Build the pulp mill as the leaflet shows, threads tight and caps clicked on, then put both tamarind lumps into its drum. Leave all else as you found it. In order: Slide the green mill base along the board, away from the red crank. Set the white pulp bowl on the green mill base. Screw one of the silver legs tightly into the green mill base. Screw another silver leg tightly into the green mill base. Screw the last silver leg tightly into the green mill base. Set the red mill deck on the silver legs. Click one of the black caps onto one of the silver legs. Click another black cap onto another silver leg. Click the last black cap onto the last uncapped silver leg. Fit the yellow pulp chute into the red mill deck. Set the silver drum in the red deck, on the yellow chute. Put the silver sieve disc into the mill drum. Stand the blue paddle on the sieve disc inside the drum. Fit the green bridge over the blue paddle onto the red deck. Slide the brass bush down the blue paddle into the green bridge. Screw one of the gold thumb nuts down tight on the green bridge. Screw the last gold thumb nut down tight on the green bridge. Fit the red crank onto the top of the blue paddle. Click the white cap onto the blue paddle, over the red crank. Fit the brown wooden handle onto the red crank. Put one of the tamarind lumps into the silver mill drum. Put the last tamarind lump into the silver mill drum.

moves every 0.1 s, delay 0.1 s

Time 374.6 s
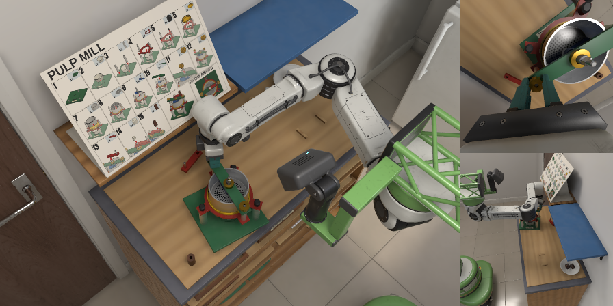C558 R494792425501600501503501400027e574731454

R500499500500552500500e501493499
R500499500500553500500
R500499500500553500500e502491499
R500499500500552500500
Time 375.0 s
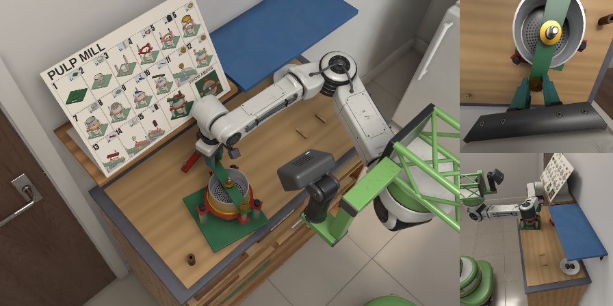C558 R494792425501600500433501426027e574728453

R500499500500552500500e500490498
R500499500500553500500
R500499500500553500500
R500499500500552500500e502489498
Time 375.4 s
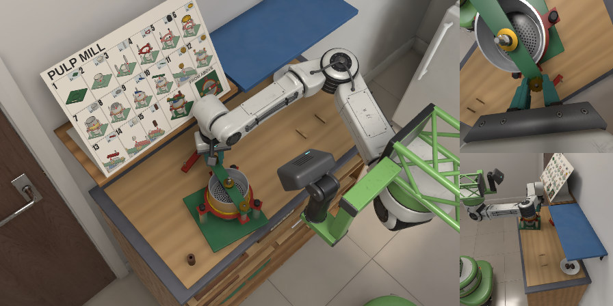C558 R494792425501600499400501492027e575725453

R500499500500548500500
R500499500500541500500
R500499500500529500500
R501499500500514500500
